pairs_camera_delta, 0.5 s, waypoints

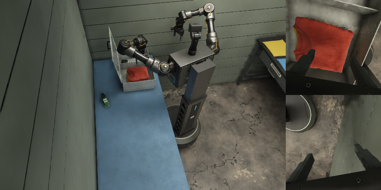R 367 -608 2279, 0 60 80, -56 -67 50, 91. L -17 -334 2196, 0 60 80, 99 -12 9, 80. Base. Camera 1772, 0 -60 -80

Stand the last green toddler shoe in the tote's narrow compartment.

R: position x=-1 y=+0 z=+0 | L: position x=-1 y=+1 z=-1 | base forward=+0 left=+0 turn_left=+7.3
